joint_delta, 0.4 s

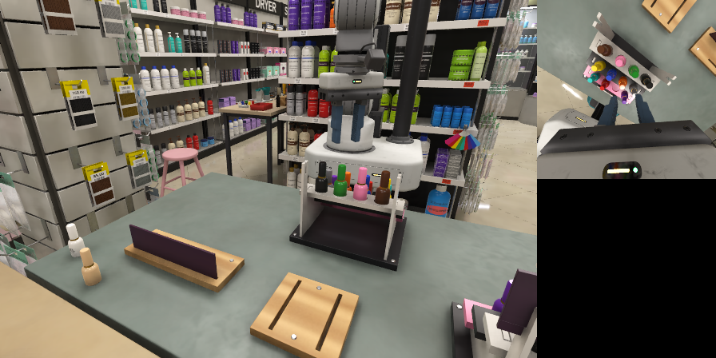R joints -7 3 127 0 50 -30, 423 48 220, 0 0 -100, 61 -80 0, 32. Torso joints 487. Base. Camera 1018 145 366, -84 -38 -38, -41 91 -1

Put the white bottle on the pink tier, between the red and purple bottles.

R500497502500500500500 B526504424
